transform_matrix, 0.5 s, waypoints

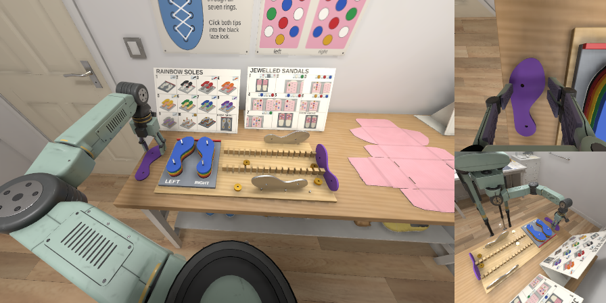R 700 348 36, 0 6 -100, 0 -100 -6, 64. Base. Head 3 45. Camera 237 4 496, 71 4 -71, 5 -100 0
matrix: 1.000 0.001 -0.003 0.700 0.001 -0.998 0.058 0.348 -0.003 -0.058 -0.998 0.036; gripper: 0.064
base: 0.000 0.000 0.000
head: 0.051 0.785

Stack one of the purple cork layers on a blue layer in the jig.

matrix: 0.994 0.109 0.002 0.628 0.109 -0.994 0.000 0.367 0.002 0.001 -1.000 0.031
